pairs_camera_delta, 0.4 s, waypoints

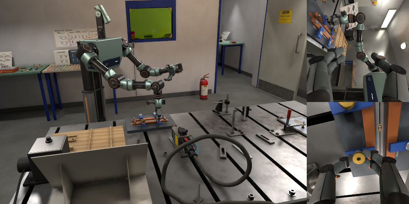R 38 112 1562, 4 94 34, -5 -34 94, 20, tips 0 -18 145, 12 18 146, -12 18 146. L 101 -224 1817, -52 35 -78, -12 -93 -34, 64, tips 0 41 146, 12 -40 147, -12 -40 147. Base. Camera 707, -4 -94 -34

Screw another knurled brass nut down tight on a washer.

R: position x=-1 y=-1 z=+0 rotation rx=+1.9 ry=+49.9 rz=+18.1 grip=-14 thumb thumb_x=+0 thumb_y=+22 thumb_z=-10 index index_x=+0 index_y=-17 index_z=-7 middle middle_x=+0 middle_y=-18 middle_z=-7 | L: position x=+0 y=+0 z=+0 rotation rx=+0.3 ry=+0.0 rz=-0.1 grip=-1 thumb thumb_x=+0 thumb_y=-1 thumb_z=+0 index index_x=+0 index_y=+0 index_z=+0 middle middle_x=+0 middle_y=+0 middle_z=+0 | base forward=+0 left=+0 turn_left=+0.0
